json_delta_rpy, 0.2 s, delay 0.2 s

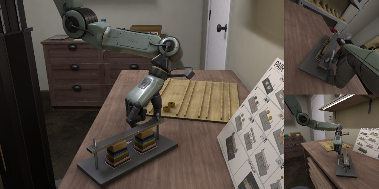R 520 -170 44, 0 0 -100, -60 -80 0, 13, tips 22 34 129, 23 79 130, 8 52 89, -13 48 80. Base. Camera 737 -925 452, -27 90 -35, 96 28 -2

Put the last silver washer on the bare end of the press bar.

{"arm": {"position": {"x": -0.7, "y": -0.2, "z": -2.1}, "grip": 0.12}}
